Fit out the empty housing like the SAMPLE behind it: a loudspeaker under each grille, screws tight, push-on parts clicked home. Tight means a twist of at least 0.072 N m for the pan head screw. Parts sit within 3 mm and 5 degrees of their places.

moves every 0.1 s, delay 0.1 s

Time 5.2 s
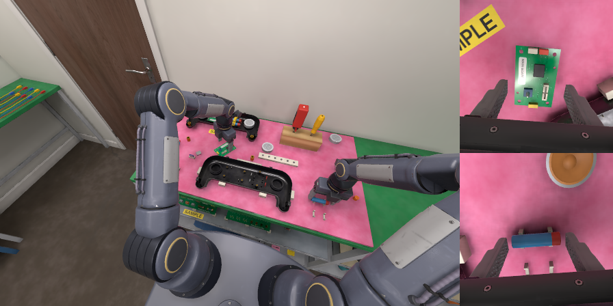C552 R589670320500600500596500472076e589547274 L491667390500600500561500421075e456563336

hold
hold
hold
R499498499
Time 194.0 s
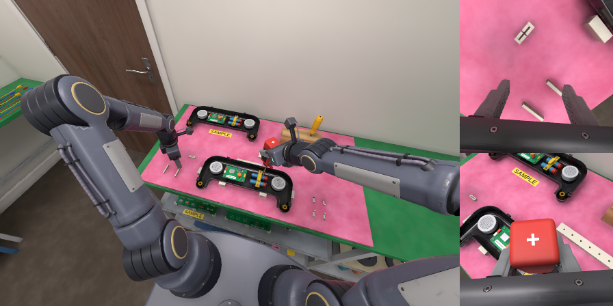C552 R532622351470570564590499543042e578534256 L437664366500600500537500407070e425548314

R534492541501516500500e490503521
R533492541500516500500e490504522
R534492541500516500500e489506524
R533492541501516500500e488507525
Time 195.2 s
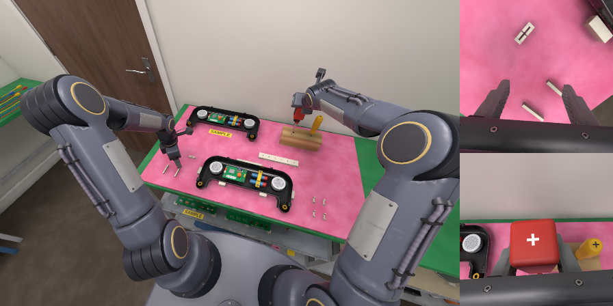C552 R575615404517571569597500477042e567547289 L437664366500600500537500407070e425548313

R506498505
hold
hold
hold
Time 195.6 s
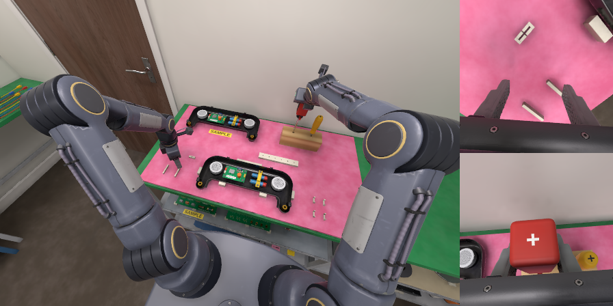C552 R578615408520570568596500471042e566550292 L437664366500600500537500407070e424548313

R501504498 L509498497500502500489
R502511498 L520497496500505500478
R502519498 L534496494500509501500
R501524498 L545496492500512501472
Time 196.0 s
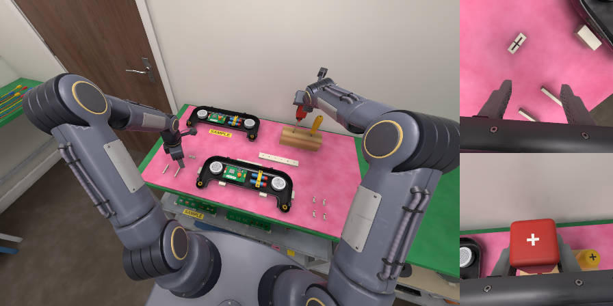C552 R578618408520570568596500472042e566550293 L443664365500600500532500405057e426548313

R500527498 L550496491500514500500
R500526498 L551496491500514500489
R500519498 L550496491500513500500
R500512499 L550497491500513499489
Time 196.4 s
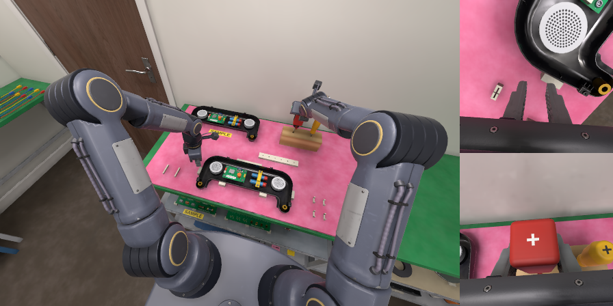C552 R578630407520570568596500472042e564553296 L464662361499600500512500401025e433547316

L551498491500514499500
R500500498 L550498491500513500500
L551498491500513500500
L550498491500514500500
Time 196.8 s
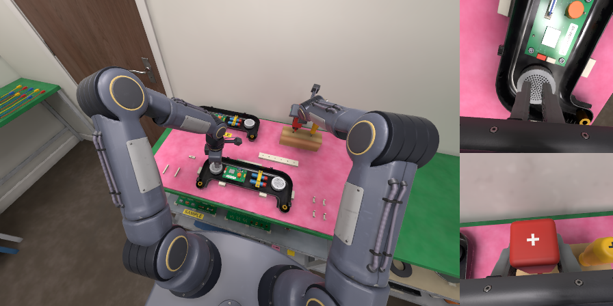C552 R578632407520570568596500472042e563554298 L486662358499600500492500400014e442548320

L547499492500513499500
L541499493500511499500
L531500494501508500500
L519500496501505500500
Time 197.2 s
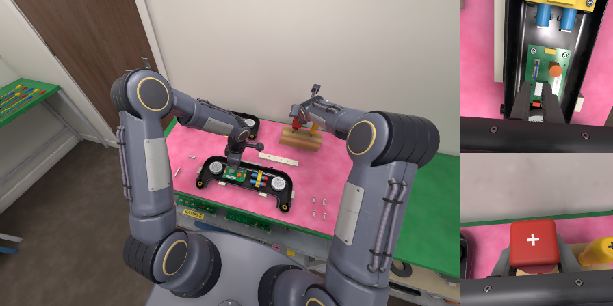C552 R578632407520570568596500472042e563554298 L505661355500600500474500404014e453550325

L508500498
hold
hold
hold
hold
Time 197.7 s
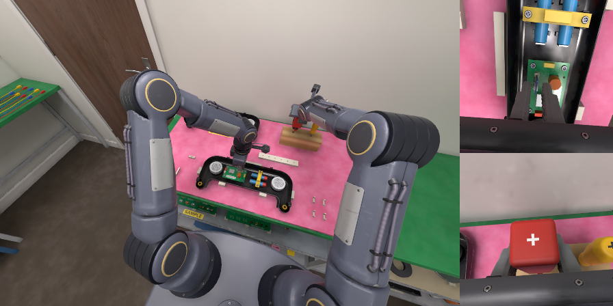C552 R578632407520570568596500472042e563554298 L509662354500600500471500404014e457551325

hold
L498499499
hold
hold
L500500499
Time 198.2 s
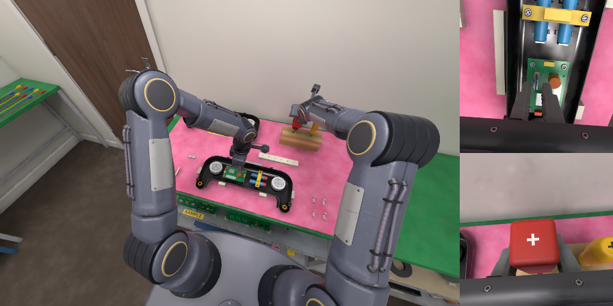C552 R578632407520570568596500472042e563554298 L508662354500600500471500404014e456551325

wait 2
L500503499
L500507499
L500509499
L500508499
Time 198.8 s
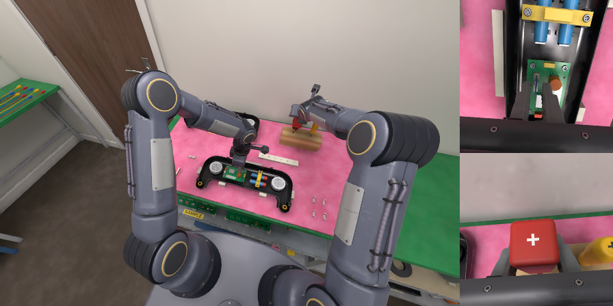C552 R578632407520570568596500472042e563554298 L508663354500600500471500404014e457552326

L500506499
L500504499
hold
hold
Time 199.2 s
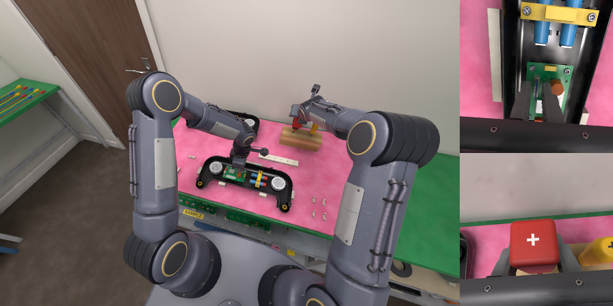C552 R578632407520570568596500472042e563554298 L508667354500600500471500404014e458553328

R500499499500500500528 L500499499500500500486
hold
hold
hold
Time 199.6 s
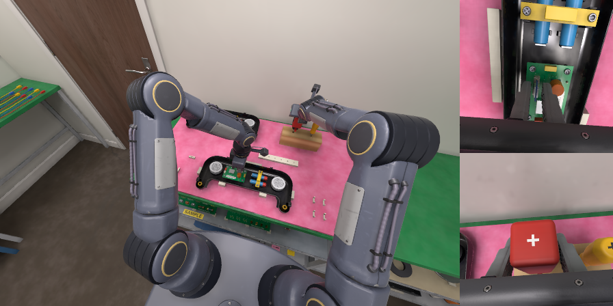C552 R578632408520570568596500472057e563554298 L508667354500600500471500404014e458554328

hold
hold
R499499498500500500503
R498494493
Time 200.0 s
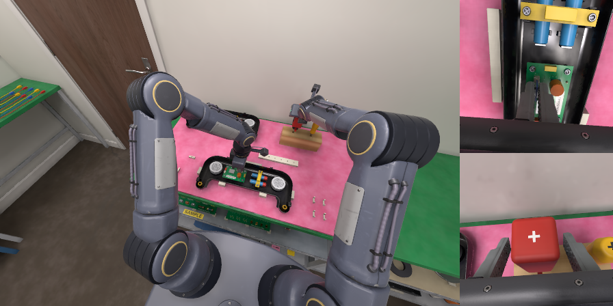C552 R578632407520570568596500472073e563554298 L508667354500600500471500404005e458554328

R497487487500500500508
R494478479
R492471472500500500507
R491469470 L499499499
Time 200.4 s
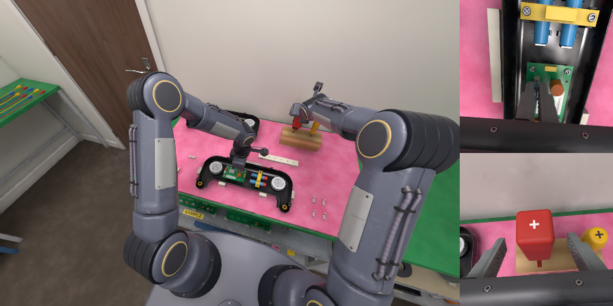C552 R576626401520570568596500472087e562549293 L508667354500600500471500404005e458554328

R492472472 L499498499
R494481480
R496488488
R499495495
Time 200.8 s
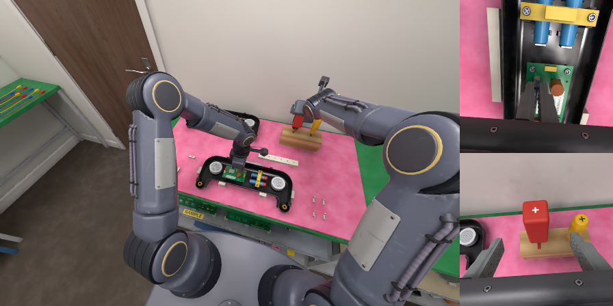C552 R573616391520570568596500472088e561540281 L508667354500600500471500404005e458554328

R500498498500501500503
hold
R499499499500500500500
hold
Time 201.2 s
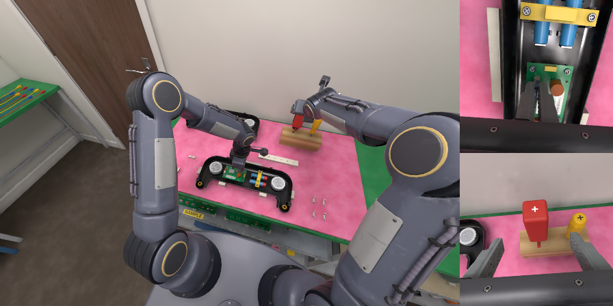C552 R573615390521570568596500471089e561539279 L508667354500600500471500404005e458554328

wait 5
R500498499
hold
hold
hold
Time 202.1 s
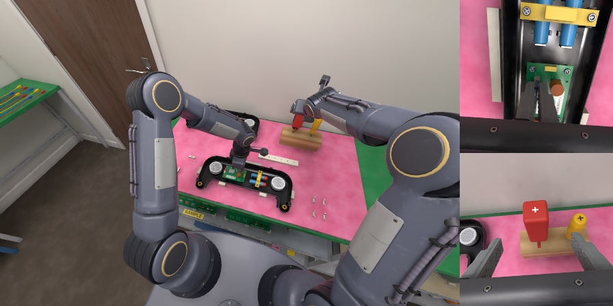C552 R573615391520570568596500471091e561539279 L508667354500600500471500404005e458554328

L500499499
L500499499500500500510
L500500499500500500509
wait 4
L500498499
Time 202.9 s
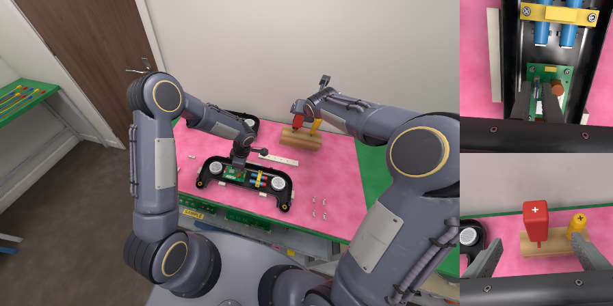C552 R573615391520570568596500471091e561539279 L508667354500600500471500404014e458554328

L500495499
L500491499
L500487499
L498484499500500500513
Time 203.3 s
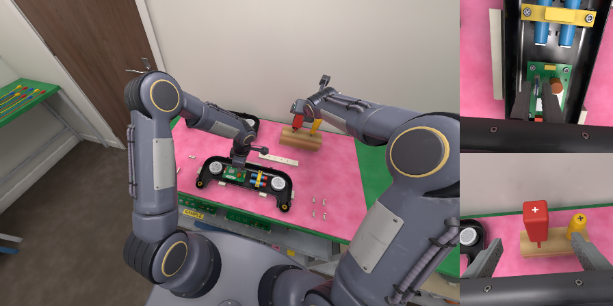C552 R573615391520570568596500471091e561539279 L508664354500600500471500404014e457553327

L490488499500498500500
L479495497500495500527
L464497496500492500500
L451497495500489500540
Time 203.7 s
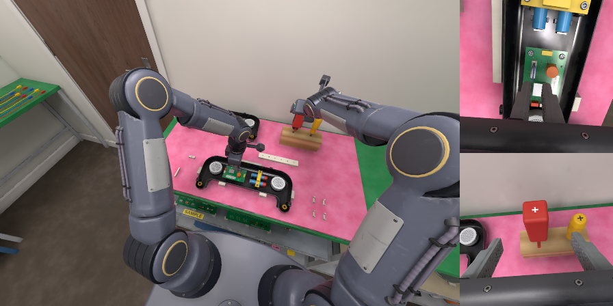C552 R573615391520570568596500471091e561539279 L502660354500600500476500403021e453550324

L446496494500487500500
L444496494500486500525
L445496494500487500500
L446496494500487500513
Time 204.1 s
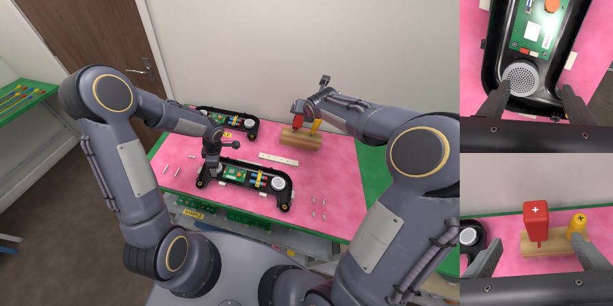C552 R573615391520570568596500471091e561539280 L478659352500600500495500400067e440544315

L446496494500487501500
L446496494500487501500
L450497494500488500500
L455497495500490500500
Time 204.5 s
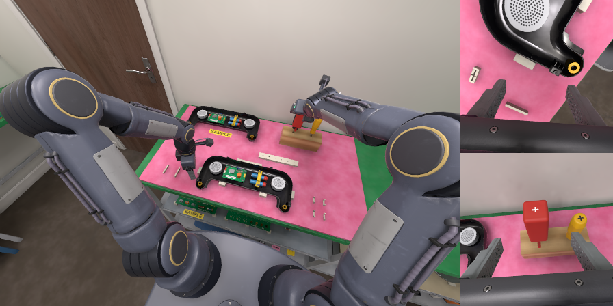C552 R573615391520570568596500471091e561539280 L455657350500600500515500401080e430541305

L467497496500492501500
L480498497500495501500
L490499498
hold
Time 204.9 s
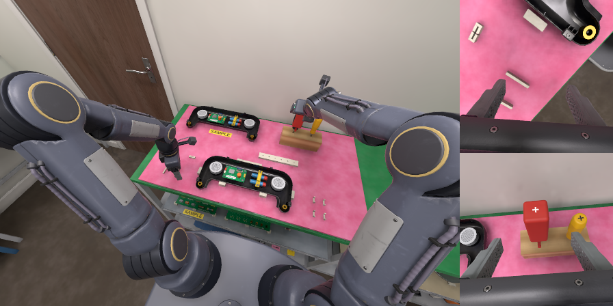C552 R573615391520570568596500471091e561540280 L442657349500600500525500403080e426539299

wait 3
L501499499
L502499499
hold
hold
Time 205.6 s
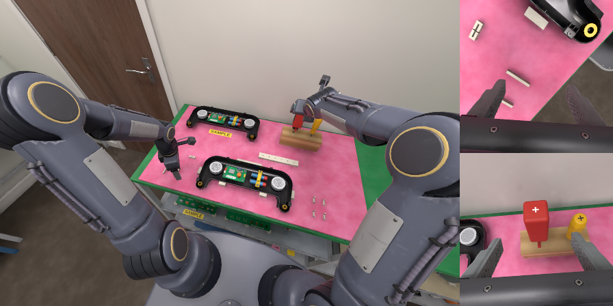C552 R573615391520570568596500471091e561539280 L442657349500600500525500403080e426539299

hold
hold
hold
hold
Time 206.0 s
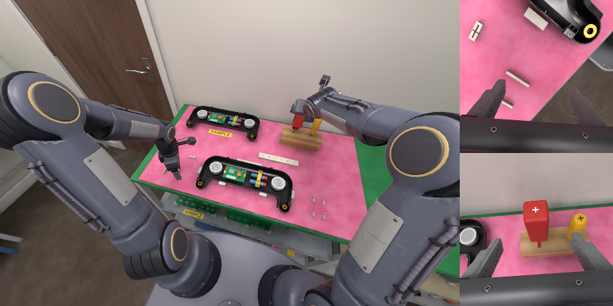C552 R573615391520570568596500471091e561539280 L442657349500600500525500403080e426539299

hold
hold
hold
hold
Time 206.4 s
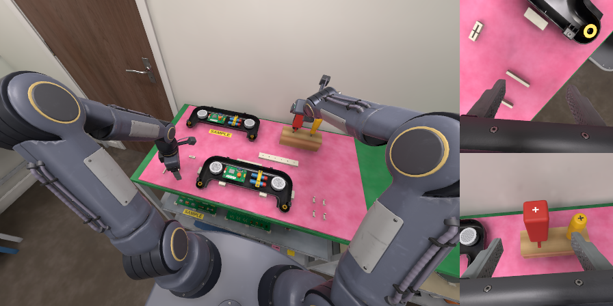C552 R573615391520570568596500471091e561539280 L442657349500600500525500403080e426539299

done
